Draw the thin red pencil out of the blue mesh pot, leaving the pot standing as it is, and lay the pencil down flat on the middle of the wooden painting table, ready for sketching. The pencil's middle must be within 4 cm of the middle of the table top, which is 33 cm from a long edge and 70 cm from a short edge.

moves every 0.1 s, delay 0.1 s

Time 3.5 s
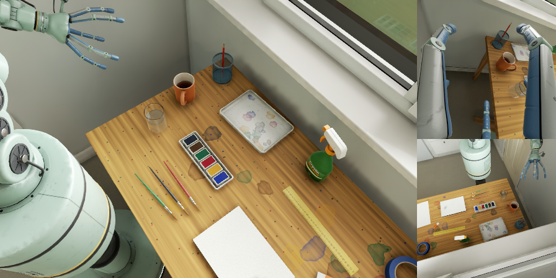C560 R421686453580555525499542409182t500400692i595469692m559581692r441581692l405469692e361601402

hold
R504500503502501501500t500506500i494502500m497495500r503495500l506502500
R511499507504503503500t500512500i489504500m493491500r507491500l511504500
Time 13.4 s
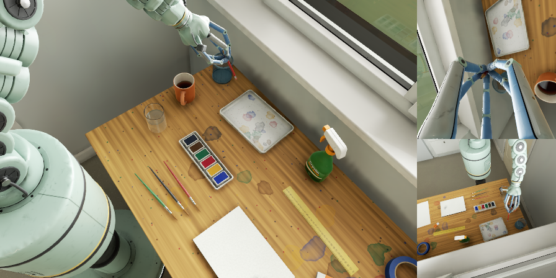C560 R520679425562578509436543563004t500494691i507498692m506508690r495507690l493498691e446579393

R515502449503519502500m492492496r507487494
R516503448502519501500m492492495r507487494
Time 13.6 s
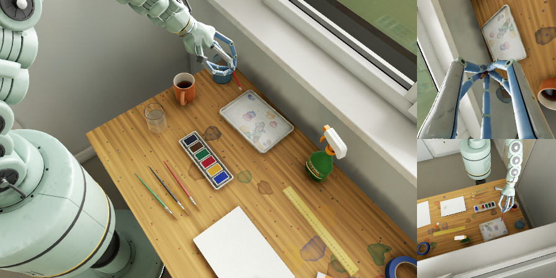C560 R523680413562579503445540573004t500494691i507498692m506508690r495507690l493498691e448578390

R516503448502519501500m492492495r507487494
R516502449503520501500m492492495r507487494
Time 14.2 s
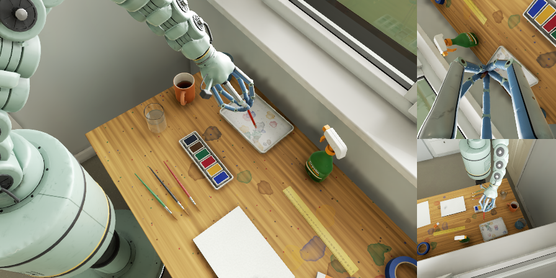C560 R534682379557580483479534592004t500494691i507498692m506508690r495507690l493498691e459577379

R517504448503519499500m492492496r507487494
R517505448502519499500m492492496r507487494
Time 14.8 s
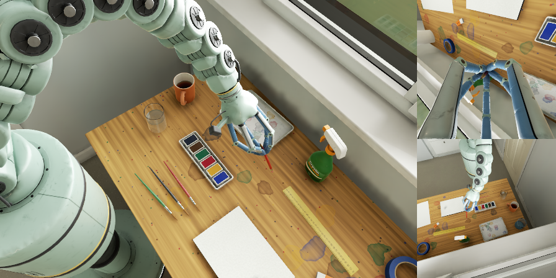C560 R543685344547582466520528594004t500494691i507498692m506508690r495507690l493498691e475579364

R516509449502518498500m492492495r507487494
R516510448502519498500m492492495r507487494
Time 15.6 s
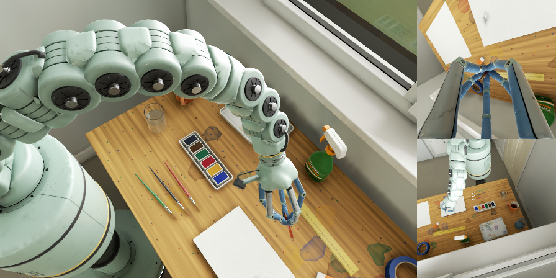C560 R556697300527583452567520572004t500494691i507498692m506508690r495507690l493498691e498592337

R508531475500509498500m491492495r506487494
R504529492500504498500m491493495r506487494
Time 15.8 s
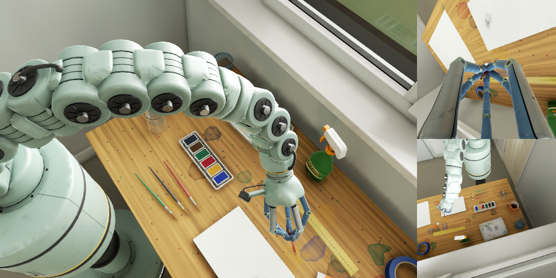C560 R558703292523583450574518565004t500494691i507498692m506508690r495507690l493498691e502598332

R499524505500501498500m491493495r506486494
R496516517m491493495r506486494
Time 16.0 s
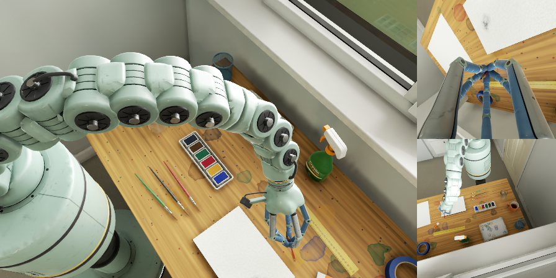C560 R558709291522583450576518563004t500494691i507498692m506508690r495507690l493498691e504605330

R493514522m491493495r506487494
R492514524m491493496r506487494
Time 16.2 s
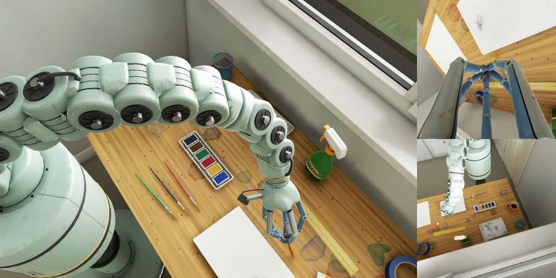C560 R557712295523583449576517563004t500494691i507498692m506508690r495507690l494498691e504608332

R492516524m491493496r506487494
R494518522m491493495r506487494
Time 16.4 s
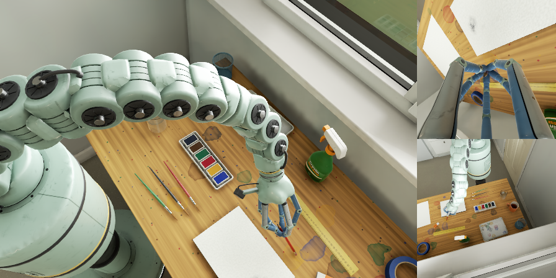C560 R555716301524583449576517563004t500494691i507498692m506508690r495506690l494498691e503611338

R495520520m491493495r506487494
R497522518m491493496r506487495
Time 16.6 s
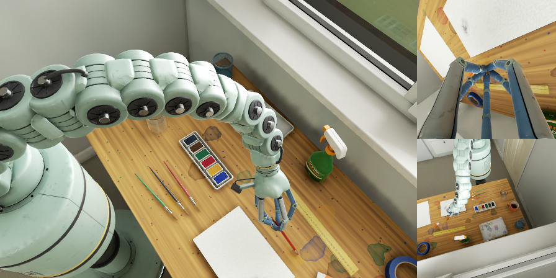C560 R554719305523583449576517563004t500494691i507498692m506508690r495506690l494498691e502613340

R499524515t500507497i488504494m494497498r503491497l511504495
R500527511m494497498r503491497
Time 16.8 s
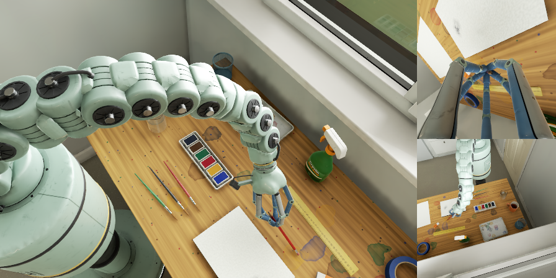C560 R554724308523583449576517563004t500494691i508498692m506508690r495506690l494498691e502617343

R502526508m494496497r503491497
R503523505m494496497r503491497
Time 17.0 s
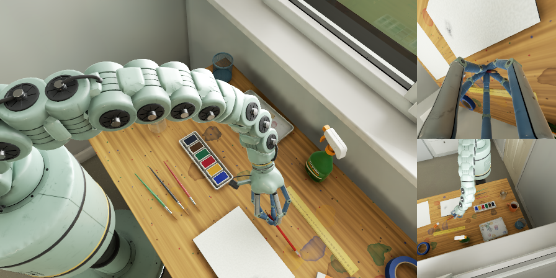C560 R554730311523583449576517563004t500494691i508497692m506509691r495506690l493498691e502623345

R501522503t500508497i484505493m493494496r504490496l513504494
R503517502t500507497i485505493m493495497r503492497l512504495
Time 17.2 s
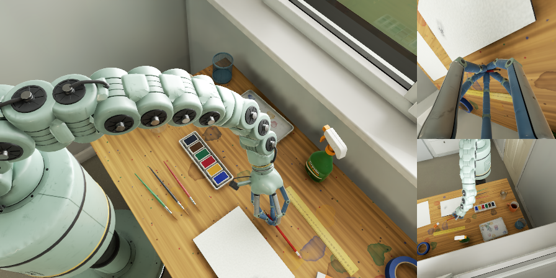C560 R555736312523583449576517563005t500494691i509497693m507509691r495506690l492498691e502631346

R502514502m493494496r502492497
R500509500t500507497i483505492m492492496r503491497l514504495
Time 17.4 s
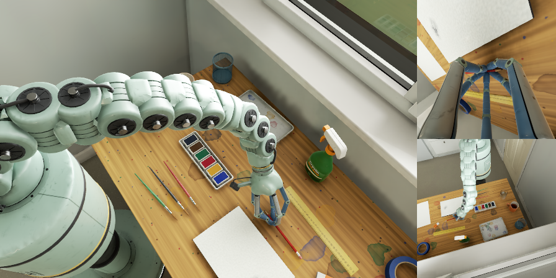C560 R555738312523583449576517563005t500494691i510497693m507510691r495506690l492497691e502633346

R500503500t500506497i485505493m494492495l512504495
hold
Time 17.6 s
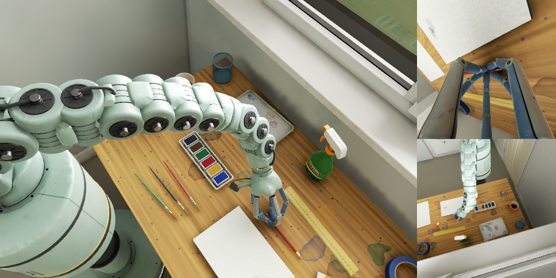C560 R555739312524583449576517563005t500494690i510497693m507510691r495506690l492498691e502635346

hold
Rt500504498i488504494m495493496r504494497l510503496
R500499500t500495500i498501496m500499498r499502499l500500499
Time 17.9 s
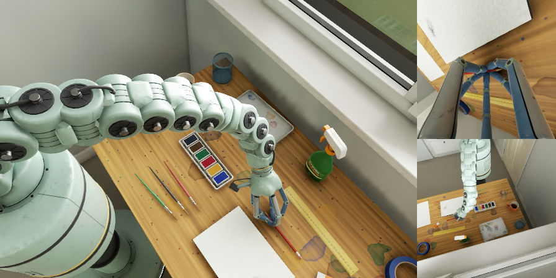C560 R555739312524583449576517563005t500494690i510497693m507510691r495506690l492497691e502635346

R500498500t500486501i509497498m505506500r493510501l489496500
R500497500t500483501i512496499m506509501r491512502l485495501
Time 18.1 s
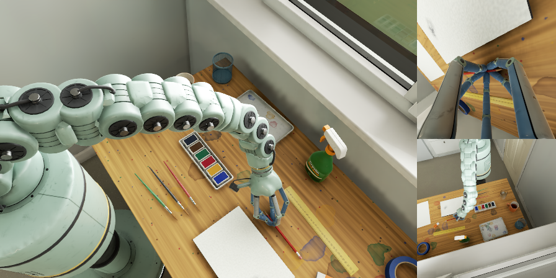C560 R555739312524583449576517563009t500491690i511497692m508511690r494508690l491497690e502635346

R500493500t500488501i513496501m506509502r492511502l486496502
R500489500i506498501m503504501r496505501l494498501
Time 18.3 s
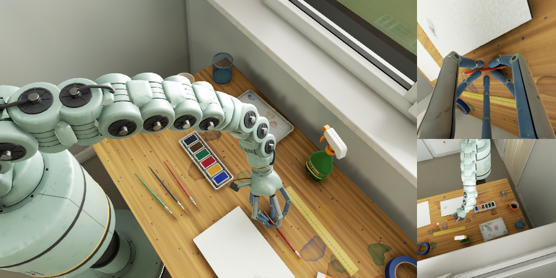C560 R555738312524583449576517563030t500478691i519494691m512517691r488516691l480494691e502634346

R499483501
R498478503
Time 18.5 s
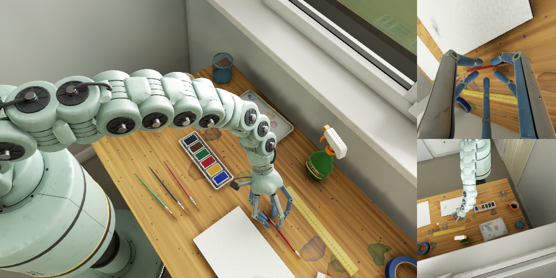C560 R555734312524583450575517563036t500476691i523492692m514520692r486520692l477493692e502629346

R498470506
R497465508
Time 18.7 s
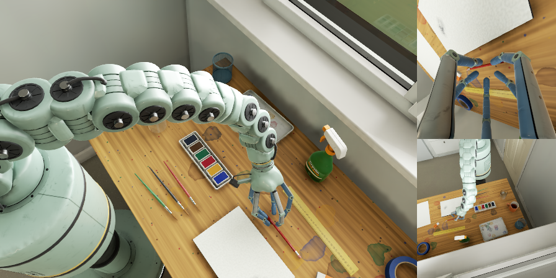C560 R555730313524583450575516564036t500476691i523493692m514520692r486520692l477493692e502627347

R495466509
R497467510
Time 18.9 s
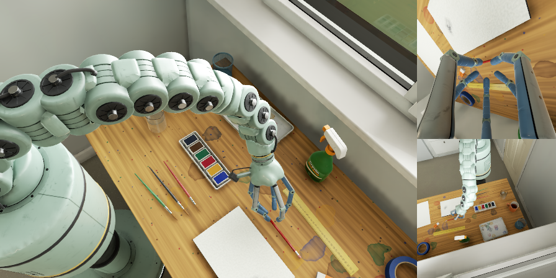C560 R554720316525583450575516564036t500476691i523493692m514520692r486520692l477493692e501615348

R496474509
R497479507
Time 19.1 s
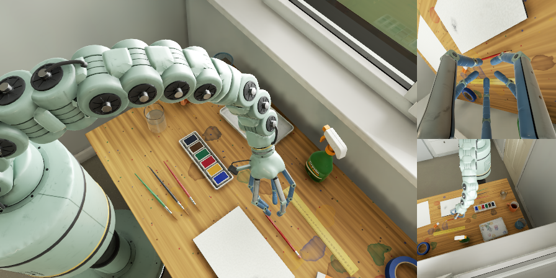C560 R553715317524583450575516564036t500476691i523493692m514520692r486520692l477493692e499610350

R498489504
hold
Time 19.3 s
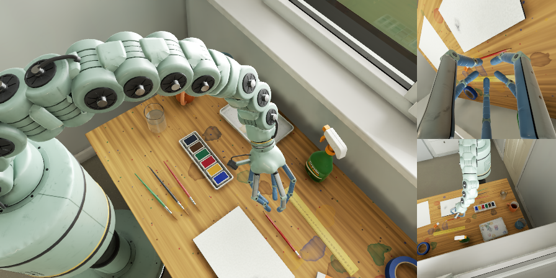C560 R552712318524583450575516564036t500476691i523493692m514520692r486520692l477493692e499608350

hold
hold
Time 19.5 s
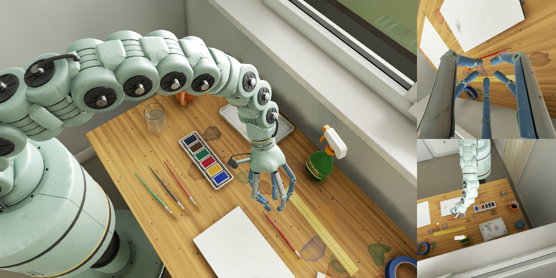C560 R552712318524583450576517563036t500476691i523493692m514520692r486520692l477493692e499608351

hold
hold
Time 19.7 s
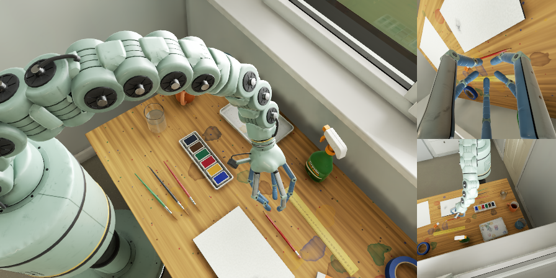C560 R552712318524583450576517563036t500476691i523493692m514520692r486520692l477493692e499608351

hold
hold
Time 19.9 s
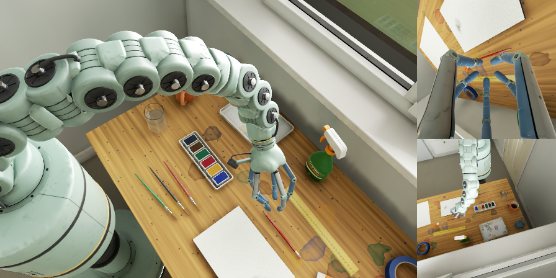C560 R552712318524583450576517563036t500476691i523493692m514520692r486520692l477493692e499608351

hold
hold
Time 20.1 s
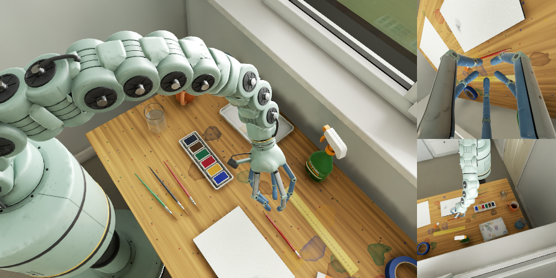C560 R552712318524583450576517563036t500476691i523493692m514520692r486520692l477493692e499608351

hold
hold
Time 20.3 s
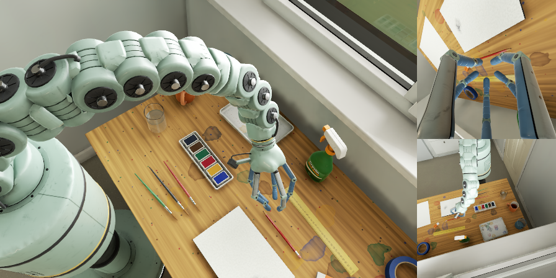C560 R552712318524583450576517563036t500476691i523493692m514520692r486520692l477493692e499608351

done
